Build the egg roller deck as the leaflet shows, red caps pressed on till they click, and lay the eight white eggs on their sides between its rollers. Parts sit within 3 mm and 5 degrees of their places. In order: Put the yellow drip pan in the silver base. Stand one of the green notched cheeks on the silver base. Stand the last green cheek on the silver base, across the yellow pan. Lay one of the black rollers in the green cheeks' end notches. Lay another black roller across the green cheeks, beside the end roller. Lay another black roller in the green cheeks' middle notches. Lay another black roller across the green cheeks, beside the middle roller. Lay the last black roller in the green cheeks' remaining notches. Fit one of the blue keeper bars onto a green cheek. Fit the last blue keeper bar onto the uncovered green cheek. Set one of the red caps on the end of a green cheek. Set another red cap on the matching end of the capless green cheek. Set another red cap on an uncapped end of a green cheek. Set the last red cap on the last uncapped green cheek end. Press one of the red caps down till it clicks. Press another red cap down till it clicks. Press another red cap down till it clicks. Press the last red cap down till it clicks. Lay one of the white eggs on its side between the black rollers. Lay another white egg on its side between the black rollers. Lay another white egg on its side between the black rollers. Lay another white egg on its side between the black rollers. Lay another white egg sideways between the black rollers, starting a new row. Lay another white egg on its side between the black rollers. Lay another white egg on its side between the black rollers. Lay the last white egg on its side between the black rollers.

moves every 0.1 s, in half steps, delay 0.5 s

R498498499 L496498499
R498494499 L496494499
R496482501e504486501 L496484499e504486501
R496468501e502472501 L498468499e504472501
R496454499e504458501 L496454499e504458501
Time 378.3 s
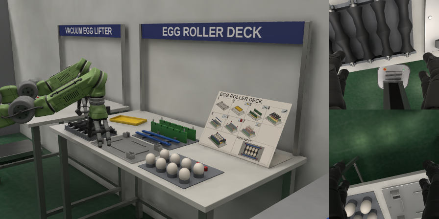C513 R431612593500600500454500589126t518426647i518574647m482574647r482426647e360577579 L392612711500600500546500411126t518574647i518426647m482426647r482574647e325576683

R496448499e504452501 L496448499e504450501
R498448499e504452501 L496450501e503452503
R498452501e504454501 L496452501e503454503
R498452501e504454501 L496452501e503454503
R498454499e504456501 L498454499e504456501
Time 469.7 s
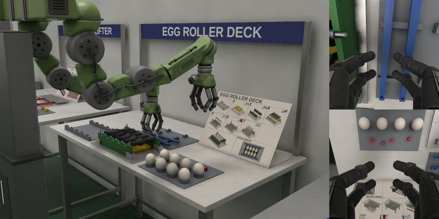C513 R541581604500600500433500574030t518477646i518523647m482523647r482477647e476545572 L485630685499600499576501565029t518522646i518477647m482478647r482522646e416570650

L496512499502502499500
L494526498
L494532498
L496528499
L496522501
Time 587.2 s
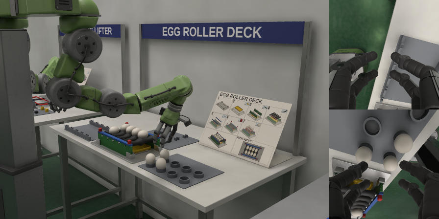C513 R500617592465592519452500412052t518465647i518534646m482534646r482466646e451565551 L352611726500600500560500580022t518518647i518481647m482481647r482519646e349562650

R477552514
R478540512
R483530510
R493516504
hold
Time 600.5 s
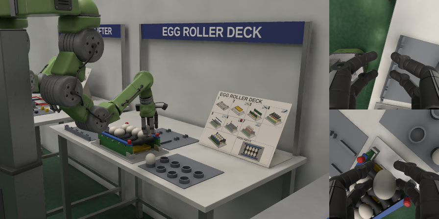C513 R481611630520591535492537408032t518476647i518524647m482528648r482473648e431579545 L352611726500600500560500580022t518518647i518481647m482481647r482519646e349562650

R436508534517478449500m500489497r500510497
R438508535515480454500m500488497
R456506523512482464500r500511498
R478504511509486474500
R494502500504492485500m500487496r500512497
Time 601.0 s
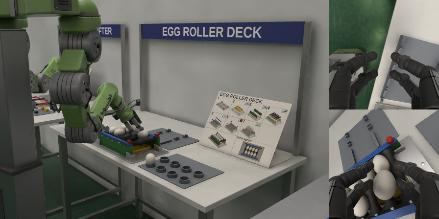C513 R465612641551567554534542416032t518476647i518524647m482527647r482473647e429585532 L352611727500600500560500580022t518518647i518481647m482481647r482519646e349562650

hold
Rm500486496r500513497
R501500496
Rm500486496r500514496
hold
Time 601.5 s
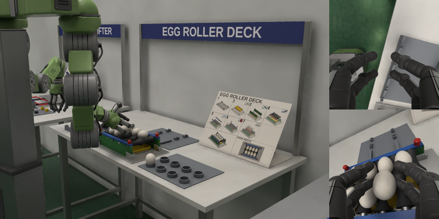C513 R455613648559545567557536426032t518476647i518524647m482527647r482473647e431587529 L352611727500600500560500580022t518518647i518481647m482481647r482519646e349562650

R501500496m500485496r500515496
hold
Rm500484496r500515496
Rr500516496
hold
Rm500483495r500517495
R502500499499500502500
R504502499499498504500
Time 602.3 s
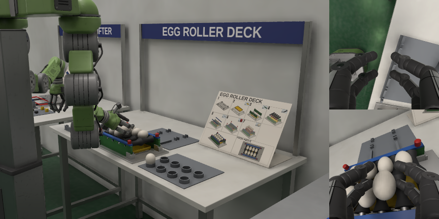C513 R455613647559545567557535426032t518476647i518524647m482526647r482473647e431587529 L352611727500600500560500580022t518518647i518481647m482481647r482519646e349562650

R505504497497498503500m500482495r500518495
R503504497496498505500
R502508499496496505500m500481495
R502516499r500519495
R503522497
R501520498499500502500m500480494r500519494
R501514498r500520494
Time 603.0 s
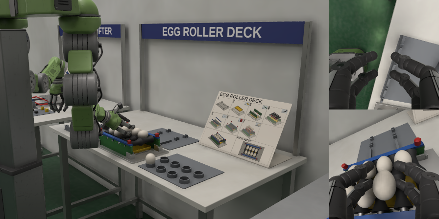C513 R456614647557548567557536426032t518476647i518524647m482526647r482474647e431587529 L352611727500600500560500580022t518518647i518481647m482481647r482519646e349562651

R501508496500500500500
Rm500479494
hold
Rm500479493r500521493
Rt500498500i500502500m500480494r500520494
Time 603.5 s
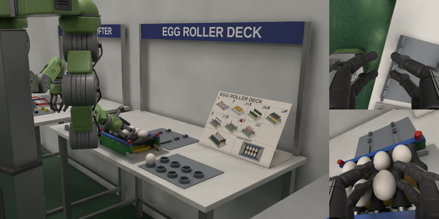C513 R457619648556550567557536426032t518476647i518524647m482526647r482474647e431588529 L352611727500600500560500580022t518518647i518481647m482481647r482519646e349562650

R501498498t500493500i500507500m500486495r500514495
Rt500487500i500512500m500493496r500507496
Rt500484500i500516500m500501497r500500497
Rt500483500i500518500m500510499r500491499
R499494496t500485500i500516500m500516501r500484501
R501490496m500519501r500481501
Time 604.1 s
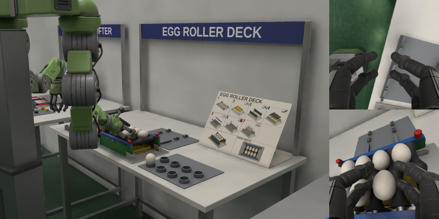C513 R457619648556549567557535426034t518475647i518525647m482526647r482474647e431588529 L352611727500600500560500580022t518518647i518481647m482481647r482519646e349562650

R504482495m500516501r500484501
R504472493r500490500
R505464491m500505500r500494500
R505460491
R504472493
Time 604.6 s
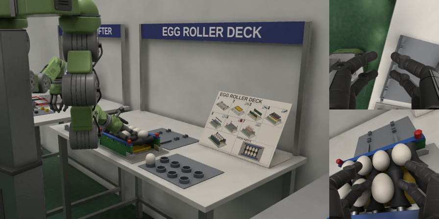C513 R456619648556549567557535426080t518452647i518547647m482538646r482463646e431587529 L352611727500600500560500580022t518518647i518481647m482481647r482519646e349562650

hold
hold
hold
R511494491497504510500t500506499i500496499m500495500r500505500
R524488480492510523500t500512499i500491499m500489500r500511500
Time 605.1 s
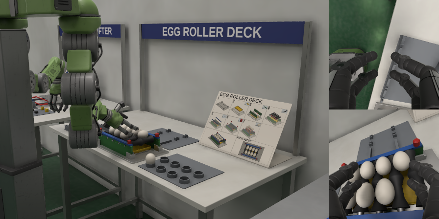C513 R457611646556550567557535426085t518449647i518550647m482550646r482449646e431586528 L352611727500600500560500580022t518518647i518481647m482481647r482519646e349562651

R540486468485514539500t500513500i500488500m500487500r500513500
R551490460477516552500t500508500i500488500m500488500r500512500
R554492461474518555500i500495500m500495500r500505500
R551494467472520556500t500504500i500495500m500496500r500504500
R548494470472522556500i500495500m500495500r500505500
